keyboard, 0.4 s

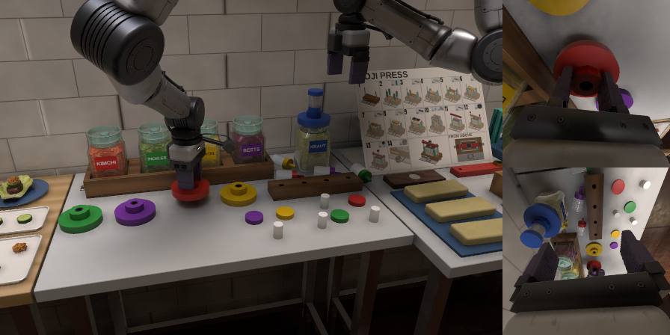R 229 216 965, 0 100 -1, 31 -1 -95, 94. L -149 453 863, 0 100 0, -25 0 -97, 40. Base. Camera 515, 0 44 90, 100 0 0

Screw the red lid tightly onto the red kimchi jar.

L> a57 r79 s12 i1 q17 x6
